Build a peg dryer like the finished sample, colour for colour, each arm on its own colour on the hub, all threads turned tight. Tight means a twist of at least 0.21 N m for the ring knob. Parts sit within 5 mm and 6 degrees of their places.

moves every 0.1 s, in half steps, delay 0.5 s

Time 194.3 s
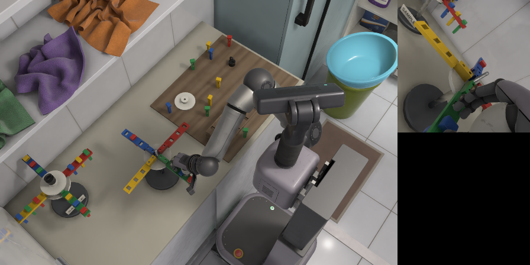C562 R473825382494600504419493559025t512520604i520558605m506558605r492534552e537747419

R520510570500520500500e524490527
R533518618499534499500e539488549
R543522651499544499500
R550526673497552497500
R554528683498556496500
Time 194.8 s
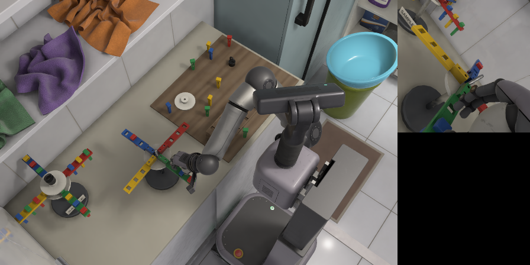C562 R473823383494600504420493559026t512520604i520558605m506559605r492534555e537747420

R556530685498558496500
R557530686500558497500
R557530686499558499500
R557530686499556499500
R557530686499556499500
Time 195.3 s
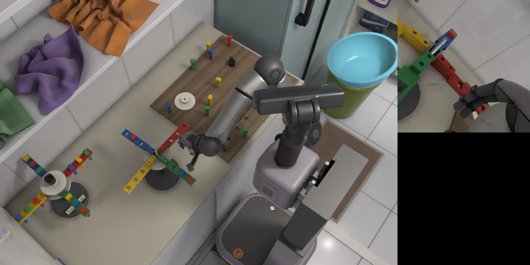C562 R480827410496600504439495579026t512520604i520558605m506559605r492534555e546745432

R554530686499556499500
R554530686499556499500
R554530686499558499500
R556530687499558499500
R556532685500556500500
